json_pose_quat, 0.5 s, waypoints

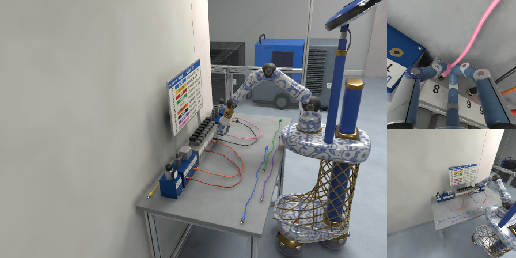R 644 48 874, 33 0 -94, -11 99 -4, 6, tips 0 -18 146, 8 5 145, -2 6 143. Base. Camera 29 1947 1928, 36 -82 -45, -93 -37 -7
{"arm": {"position": [0.644, 0.048, 0.874], "rotation": [0.168, -0.058, 0.984, -0.010], "gripper": 0.006, "thumb": [0.000, -0.018, 0.146], "index": [0.008, 0.005, 0.145], "middle": [-0.002, 0.006, 0.143]}, "base": [0.000, 0.000, 0.000]}

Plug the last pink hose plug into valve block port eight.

{"arm": {"position": [0.659, 0.050, 0.877], "rotation": [0.168, -0.064, 0.984, -0.009], "gripper": 0.031, "thumb": [0.000, 0.013, 0.126], "index": [-0.025, -0.015, 0.114], "middle": [0.025, -0.014, 0.114]}}
